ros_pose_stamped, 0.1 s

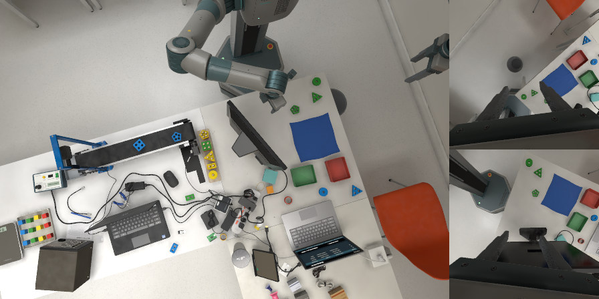R 572 -158 420, -2 8 -100, 96 27 0, 84. L 605 456 459, 0 0 -100, 84 -55 0, 84. Base. Camera 813 -408 1462, -9 1 -100, 26 97 -1
right_pose: {position: {x: 0.5716, y: -0.1577, z: 0.4196}, orientation: {x: -0.604, y: -0.796, z: -0.024, w: 0.032}}
right_gripper: {position: 0.0837}
left_pose: {position: {x: 0.6048, y: 0.4560, z: 0.4587}, orientation: {x: -0.880, y: -0.475, z: -0.003, w: 0.000}}
left_gripper: {position: 0.0841}
base: {forward: 0.0000, left: 0.0000, turn_left: 0.000}

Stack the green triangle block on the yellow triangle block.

right_pose: {position: {x: 0.5606, y: -0.0952, z: 0.3946}, orientation: {x: -0.598, y: -0.801, z: -0.022, w: 0.031}}
left_pose: {position: {x: 0.6047, y: 0.4563, z: 0.4584}, orientation: {x: -0.880, y: -0.475, z: -0.003, w: 0.000}}
base: {forward: -0.0001, left: -0.0002, turn_left: 0.000}
